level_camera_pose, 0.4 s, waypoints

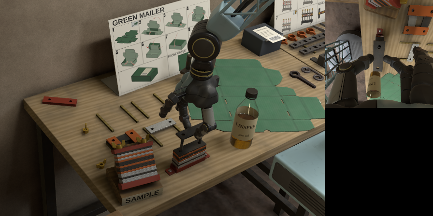R 159 890 1110, 0 100 0, -60 0 80, 24, tips 0 -26 175, 30 99 175, 0 21 177, -30 99 175. Base. Camera 1030, 5 60 80, 100 -8 0
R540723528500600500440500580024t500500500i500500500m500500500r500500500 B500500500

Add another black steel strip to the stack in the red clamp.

R540725528500600500440500580009t500517494m500477491
